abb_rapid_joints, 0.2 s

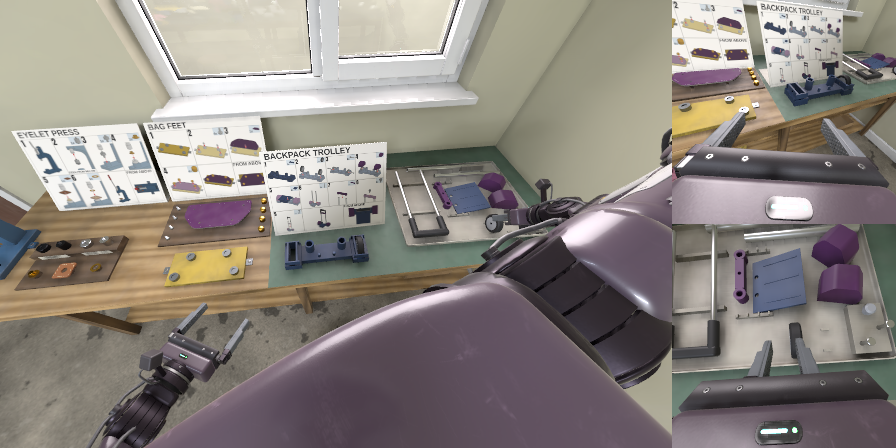R joints 2 105 -88 75 29 12 -55, 233 -761 105, 52 -23 -82, -41 -91 0, 33. L joints -33 65 -22 123 3 9 -147, 370 131 137, 63 -71 -33, -75 -66 0, 110. Torso joints 760. Base. Head -30 54. Camera 115 -39 711, 51 -29 -81, -50 -87 0
T_ROB_R: MoveAbsJ [1.8,105.2,-88.5,75.4,28.9,12.5,-54.9], vmax, fine, tool0;
T_ROB_R: g_MoveTo 32.6;
T_ROB_L: MoveAbsJ [-33.2,64.9,-22.5,123.4,2.8,8.6,-147.2], vmax, fine, tool0;
T_ROB_L: g_MoveTo 110.0;
Set_torso [759.8];
Set_base [0.0,0.0,0.0];
Set_head [-30.1,54.1];

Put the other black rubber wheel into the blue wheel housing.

T_ROB_R: MoveAbsJ [1.9,103.5,-92.0,71.7,32.9,13.2,-52.5], vmax, fine, tool0;
T_ROB_L: MoveAbsJ [-33.1,64.8,-22.5,123.3,2.7,8.6,-147.1], vmax, fine, tool0;
Set_head [-30.0,54.1];
